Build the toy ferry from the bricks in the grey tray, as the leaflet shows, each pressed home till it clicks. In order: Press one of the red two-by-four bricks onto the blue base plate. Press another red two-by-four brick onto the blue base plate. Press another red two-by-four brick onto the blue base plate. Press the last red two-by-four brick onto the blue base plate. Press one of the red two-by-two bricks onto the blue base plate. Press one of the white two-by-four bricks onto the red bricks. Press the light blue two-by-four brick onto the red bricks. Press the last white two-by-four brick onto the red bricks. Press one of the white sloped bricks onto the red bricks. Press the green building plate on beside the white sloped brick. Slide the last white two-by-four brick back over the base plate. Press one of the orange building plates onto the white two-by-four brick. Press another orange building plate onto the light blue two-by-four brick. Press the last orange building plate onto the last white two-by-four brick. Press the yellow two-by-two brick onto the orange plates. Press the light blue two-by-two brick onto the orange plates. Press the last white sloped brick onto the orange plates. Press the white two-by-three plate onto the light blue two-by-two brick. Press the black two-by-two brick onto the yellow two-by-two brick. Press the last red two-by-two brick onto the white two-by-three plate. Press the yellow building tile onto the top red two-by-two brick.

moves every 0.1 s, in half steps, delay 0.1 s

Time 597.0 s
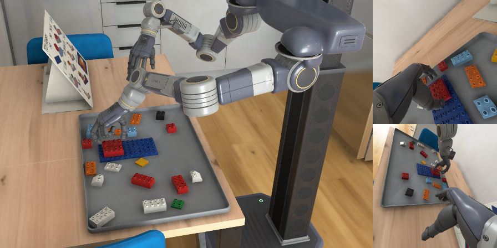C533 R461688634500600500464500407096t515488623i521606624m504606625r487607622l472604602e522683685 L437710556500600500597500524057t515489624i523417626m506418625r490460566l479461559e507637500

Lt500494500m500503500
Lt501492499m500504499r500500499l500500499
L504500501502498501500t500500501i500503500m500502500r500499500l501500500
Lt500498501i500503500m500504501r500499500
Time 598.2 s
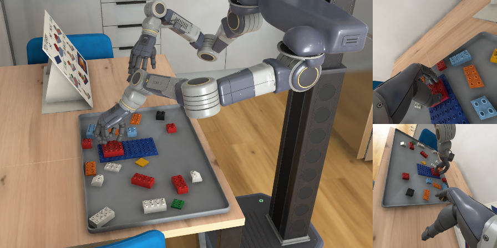C533 R462688635500600500464500407096t515488623i521606624m504606625r487607622l472604602e522683685 L437711557499600501597501526031t513477624i523432625m506431624r490460566l479461560e507639501

Li501494502m501497502
Lt504501501i501493502
hold
Lt505500501i502491502m500496502
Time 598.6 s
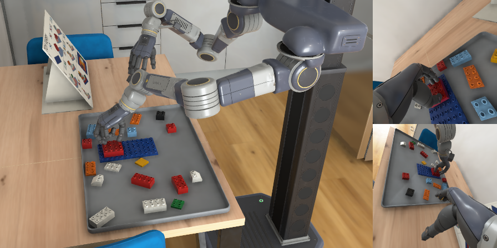C533 R462688634500600500464500407096t515488623i521606624m504606625r487607622l472604602e522683685 L437711557499600500597501526031t513478624i523433625m506431625r490460566l478461560e507639501

Lt505500501m500495502
L503534495t505505501i502486501m500491502
L503510495499498497500t506508501i501482501m500487502e498496503
L503484495t506510501i501480500m500486501e499482497
L502468497t500505500i500487500m500488501e503478492
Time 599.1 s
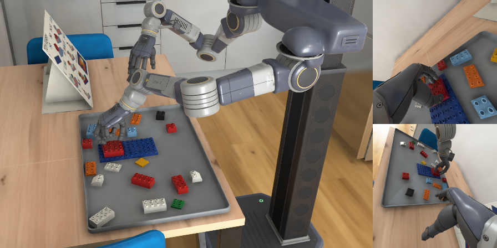C533 R461688634500600500464500407096t515488623i521606624m504606625r487607622l472604602e522683685 L437711557500600500596500526045t518482625i525420626m506424626r490460566l478461560e507638501

L507462497t497500500i499503500m500498500
L520474487i499509500m500504499
L534492474m500506499
L549502458
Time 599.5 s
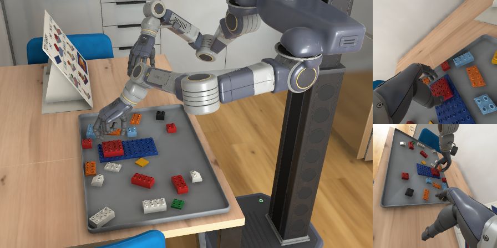C533 R461688634500600500464500407096t515488623i521606624m504606625r487607622l472604602e522683685 L440705555500600500596500526050t516484625i524420626m506419626r490460566l478461560e508635499

L566506443500498500500i500502500e537490441
L578504437500496500500m500501500e546488434
L582504434500496500500e554492433
L583506433500496500500e561494437
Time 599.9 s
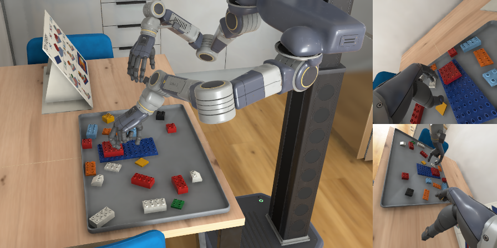C533 R461688634500600500464500407096t515488623i521606624m504606625r487607622l472604602e522683685 L455706543499600500596501528046t516484625i524423625m506422625r490460566l478461560e516633486

L583504433501496498500e566488441
L582504434499496497500e572490442
L582504434500496500500e579490447
L582506434500496500500e585490451
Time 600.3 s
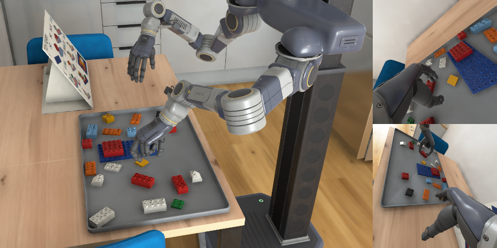C533 R461688634500600500464500407096t515488623i521606624m504606625r487607622l472604602e522683685 L473707528500600500595500531046t516484625i524423626m506422625r490460566l478461560e532630472

L580504433498496499500e592486455
L578506437499496497500e593486465
L568506444e586482475
L545516465500498500500e555498486
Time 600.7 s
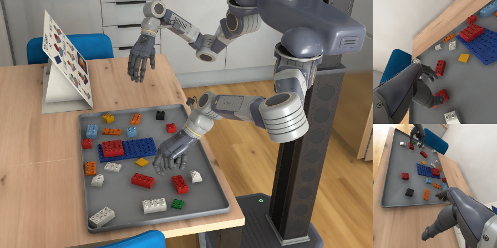C533 R461688634500600500464500407096t515488623i521606624m504606625r487607622l472604602e522683685 L490708514500600500594500534046t516484625i524423626m506423625r490460566l478461560e553628462

L522524486
L505518496
L501506498
hold
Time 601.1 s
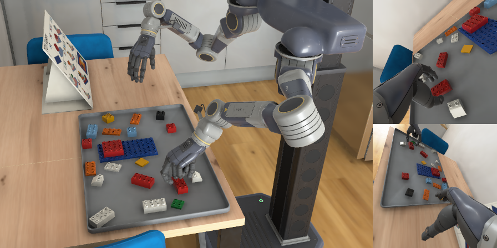C533 R461688634500600500464500407096t515488623i521606624m504606625r487607622l472604602e522683685 L495712511500600500594500535046t516484625i524423626m506423625r490460566l478461560e561629460

hold
hold
hold
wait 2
L500516500t499496500i500504500m500504500
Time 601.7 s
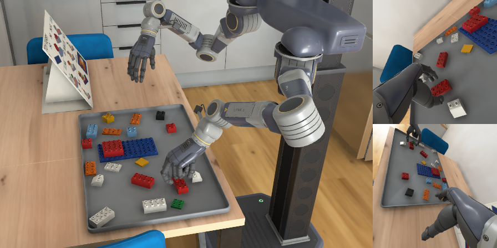C533 R461688634500600500464500407096t515488623i521606624m504606625r487607622l472604602e522683685 L495712511500600500594500535046t516484625i524423626m506423625r490460566l478461560e561629460

L500530500t499488500i500512500m500512500
L502526501t500488500i500512500m500512500
L503512499t500496499i500502500m500502500
Lt501485496i499507498m500506498r500500498l500500498
